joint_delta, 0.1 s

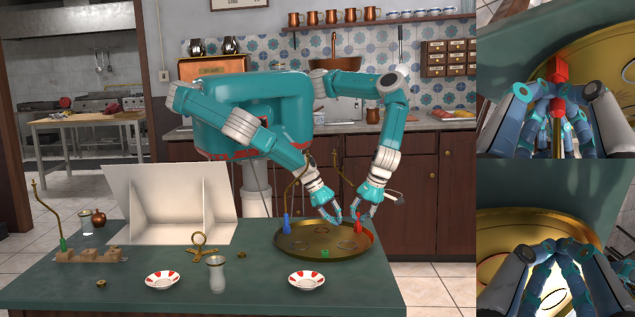R joints 83 1 -109 87 -139 47 -65, 357 126 29, 34 36 -87, 88 20 43, 1, tips 0 -7 125, 7 0 125, 0 8 125, -7 0 125. L joints 85 38 -115 80 -51 50 30, 429 168 54, -29 -23 -93, 96 -12 -27, 7, tips 0 7 121, 6 0 121, 0 -13 121, -16 0 122. Torso joints 487. Base. Camera 1544 -692 575, -90 37 -22, 39 92 -7

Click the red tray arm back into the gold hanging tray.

R500501500502499501501499t500508496i491500496m500491496r509500495 L501500500503499497501493t498481485i470496473m497539458r542498453 B500500500
